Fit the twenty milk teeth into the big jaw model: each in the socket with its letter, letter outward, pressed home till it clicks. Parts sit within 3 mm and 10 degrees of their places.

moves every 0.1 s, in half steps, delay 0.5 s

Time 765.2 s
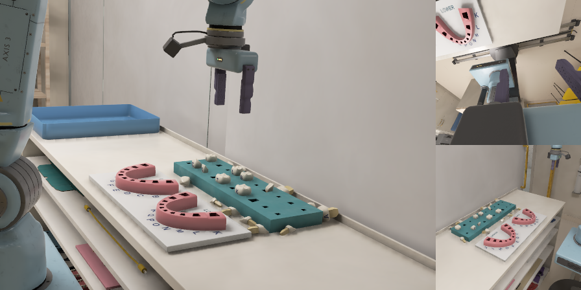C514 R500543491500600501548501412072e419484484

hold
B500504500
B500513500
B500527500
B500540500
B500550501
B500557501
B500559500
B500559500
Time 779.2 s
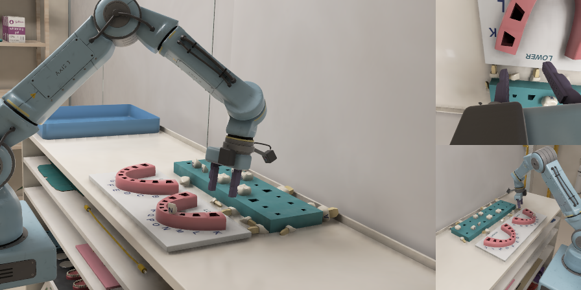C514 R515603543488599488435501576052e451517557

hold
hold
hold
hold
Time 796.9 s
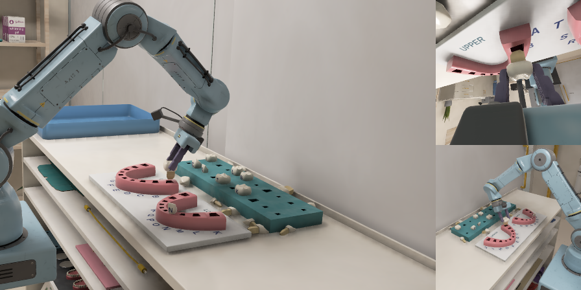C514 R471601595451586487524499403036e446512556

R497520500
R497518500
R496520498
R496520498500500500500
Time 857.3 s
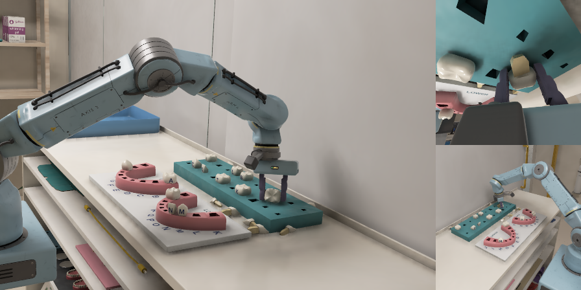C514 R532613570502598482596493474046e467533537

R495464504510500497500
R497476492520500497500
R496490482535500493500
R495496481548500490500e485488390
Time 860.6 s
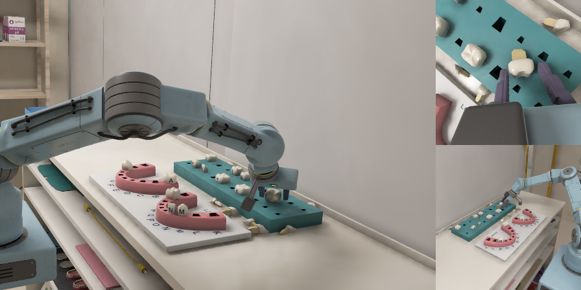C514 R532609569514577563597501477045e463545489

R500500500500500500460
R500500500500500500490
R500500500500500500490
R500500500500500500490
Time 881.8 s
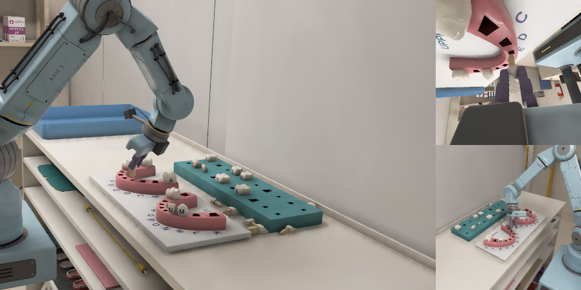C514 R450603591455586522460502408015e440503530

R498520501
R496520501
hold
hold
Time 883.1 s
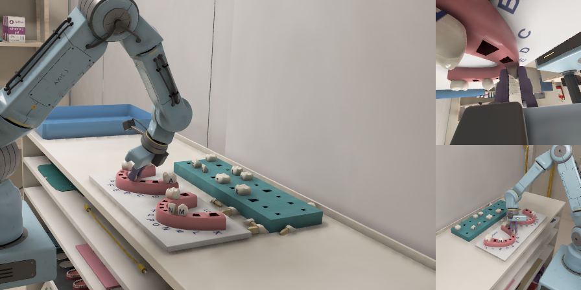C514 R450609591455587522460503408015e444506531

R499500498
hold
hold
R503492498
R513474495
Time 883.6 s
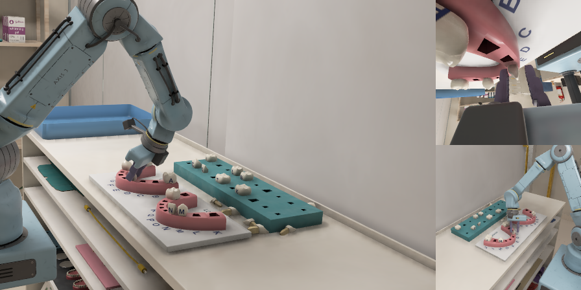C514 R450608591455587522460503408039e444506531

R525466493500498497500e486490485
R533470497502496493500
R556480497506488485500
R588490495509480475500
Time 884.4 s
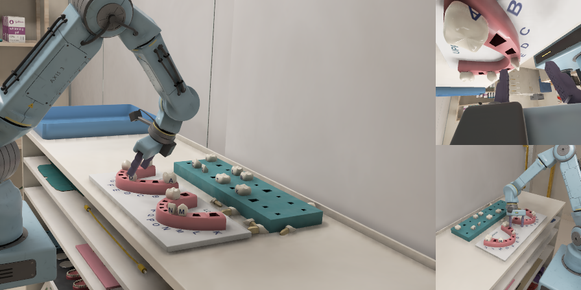C514 R458601590459589522465506407056e441504529

R636502492505466461500
R633502495503466462500
R632502493502468463500
R633504492499468463500
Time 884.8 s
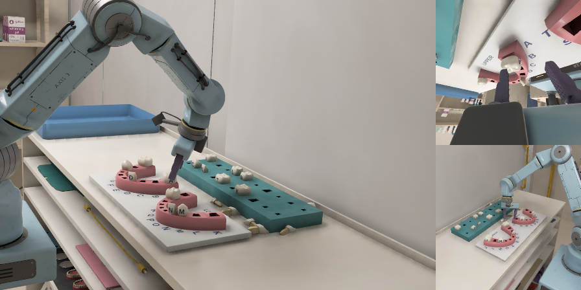C514 R481601589473594521485518403056e446508528

R628504494497468464500
R622508496496470465500
R613514495495474468500e541560514
R604520497493476472500
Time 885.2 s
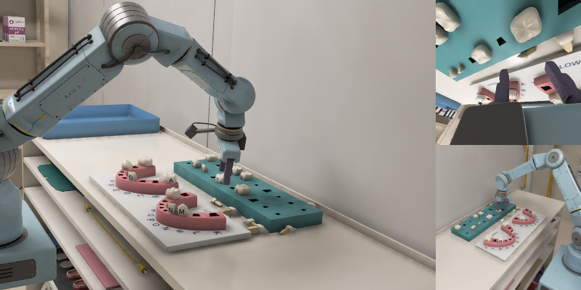C514 R513602587497598521518521404056e457519528

R588528499494480477500
R568536503495484481500
R547538501497490487500
R527536505
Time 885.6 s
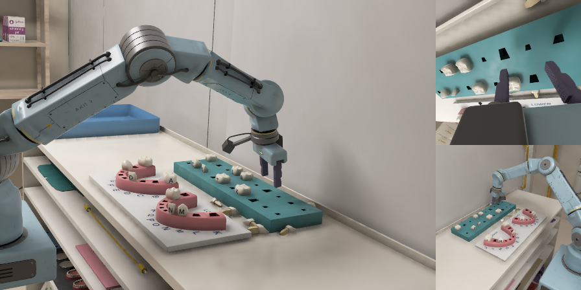C514 R539603586516597520544511411056e466531532

R511524504
hold
R500502500
hold
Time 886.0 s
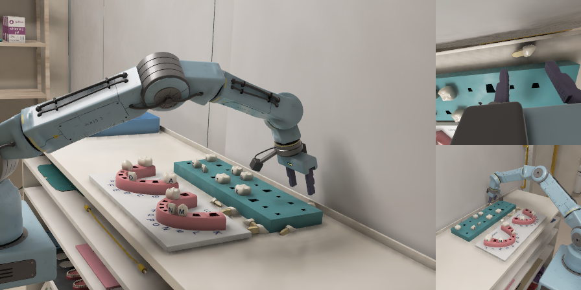C514 R554610586527594519555501417056e472543536

hold
hold
R502514503
R507528505502498499500
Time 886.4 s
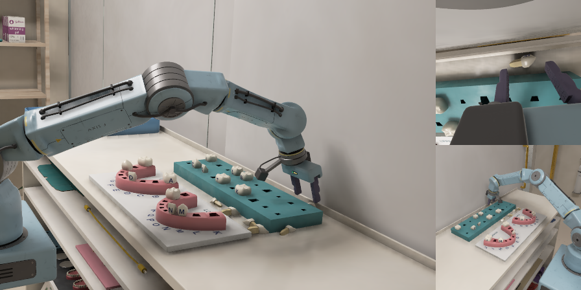C514 R556613586528594519555501417056e473545537

R508530507
R508522504
R505518503
R504514502
hold
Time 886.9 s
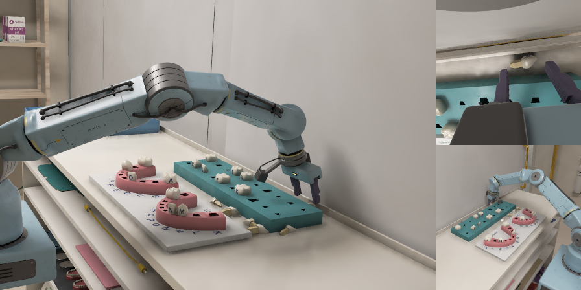C514 R556616587528594520556501417056e474547537

hold
R500502500
hold
hold
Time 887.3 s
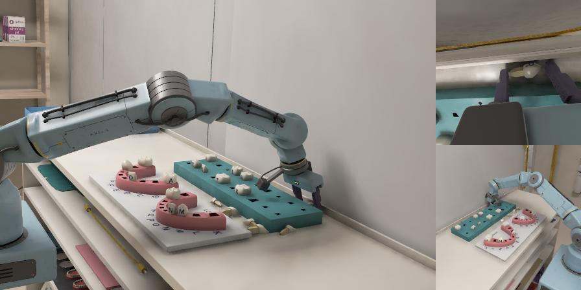C514 R558620588528594520556501417056e475550538

hold
R500498500500500500460
R500498500500500500460
R500500500500500500460
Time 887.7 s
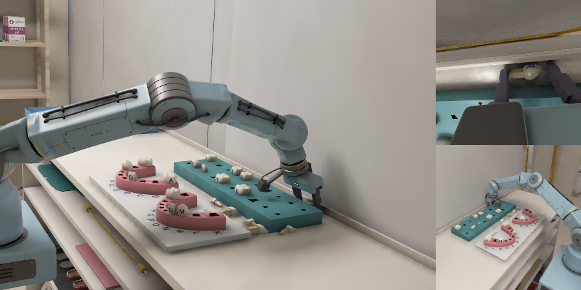C514 R558621588528594520556501417056e475551538

R500502500500500500490
R500500500500500500490
R500500500500500500490
R500494500
R500484500
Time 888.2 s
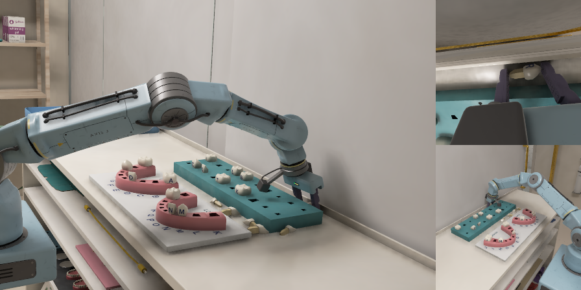C514 R558620588528594520556501417048e475550538

R500470500
R500458500
R501456502
R500462500
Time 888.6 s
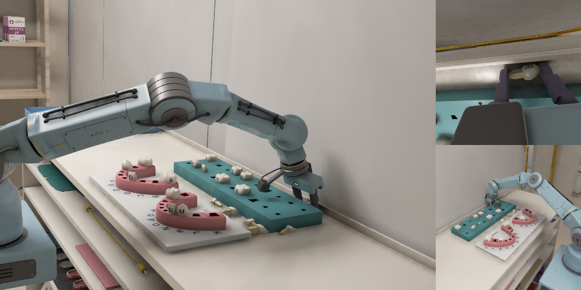C514 R558620588528594520556501417047e475550538

R500480500
R500490500
hold
R500500500
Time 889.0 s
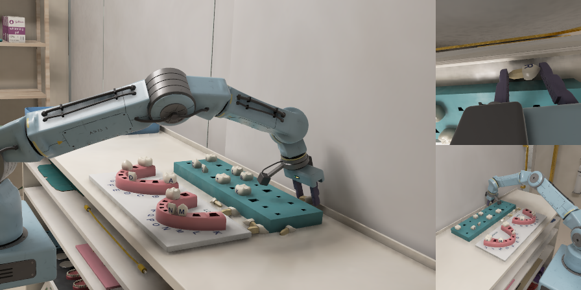C514 R558613588528594520556501417047e474547538

hold
hold
R485496491498514504500
R464494480499530508500e485460487
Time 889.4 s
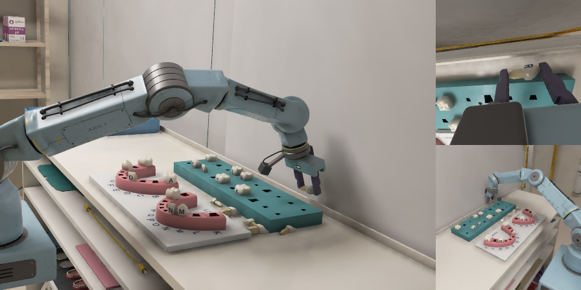C514 R558609588528594520556501417047e473545539

R441494467496546511500e470438485
R428500460494558512500e462428494
R430506463493556511500e462438504
R441512467493548508500e471454508
R463520478495532507500
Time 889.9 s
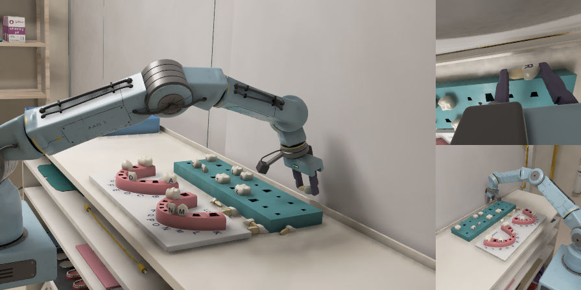C514 R554609586527595517547502412047e471541537

R480522490497516502500
R492516496
hold
hold
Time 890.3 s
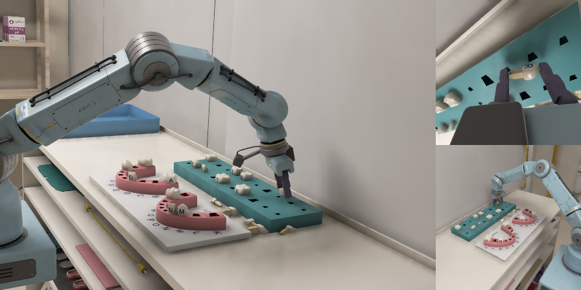C514 R540610578524597502508500400047e464528537

hold
R500500500500500500510
R500500500500500500509
hold
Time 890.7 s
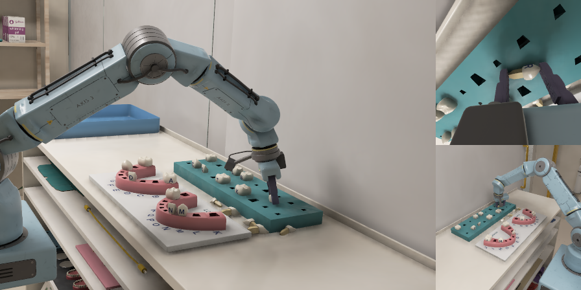C514 R537613576523597499501499400047e463527538

hold
R500498500
R495482504
R494464505501502502500
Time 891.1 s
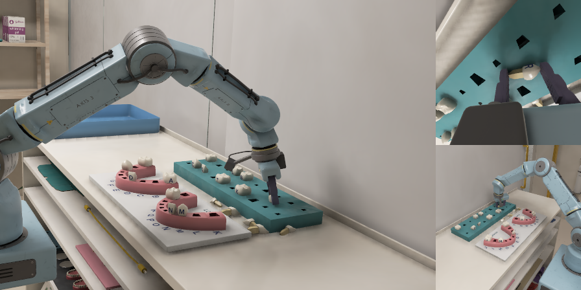C514 R538613576523597499501499400056e463527538

R494462499510512503500
R501474489521524507500
R504486479535540513500
R507494474546552520500
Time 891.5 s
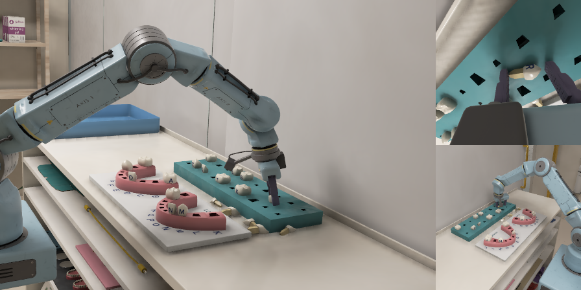C514 R537612576523597499501499400056e463527538

R508498468549558527500
R507498469549560533500
R508496471548558536500
R508498471546556540500e515544432
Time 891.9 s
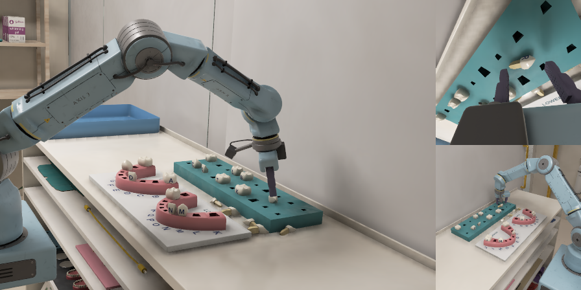C514 R537605575520598507488509401056e461524535

R508498468544554547500
R507498469542552551500
R506496472539546550500
R506498475535542551500
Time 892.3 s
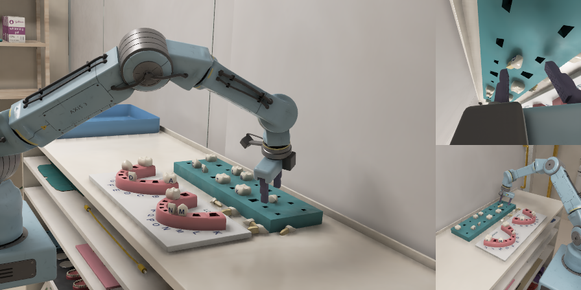C514 R538604569509593535444534424056e463528521

R505504483529534546500
R503510498523524536500
R499514511513512520500
R498516517
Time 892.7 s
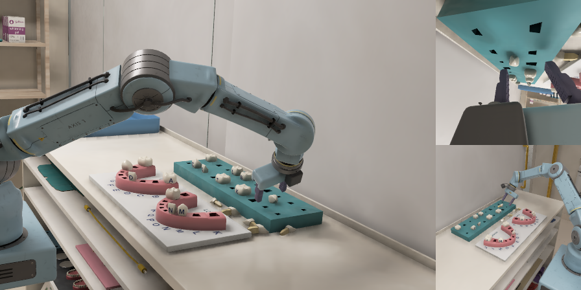C514 R540603562497577564408522469056e467540507

R497512515
R499504506
hold
hold
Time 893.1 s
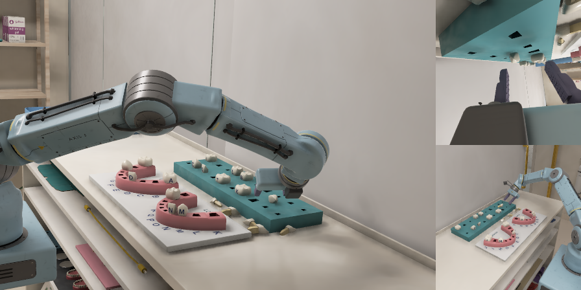C514 R541605561491563577401499489056e470547503

hold
R500500500500500500471
hold
hold
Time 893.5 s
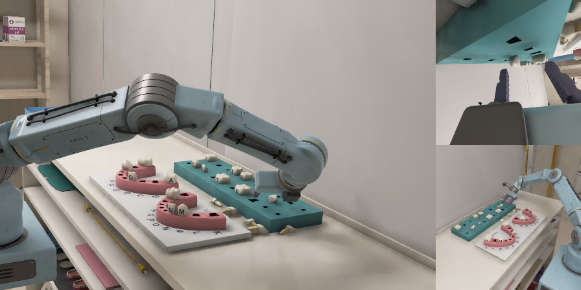C514 R541606563491563577401499489056e470548504

hold
hold
hold
R499506506
R497514515497502500500
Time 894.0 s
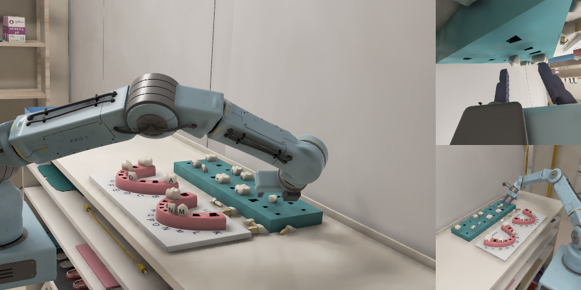C514 R541606563491563577401499489040e470548504

R496518521497504500500
R494516522
R497514515
R498512514
R497508510
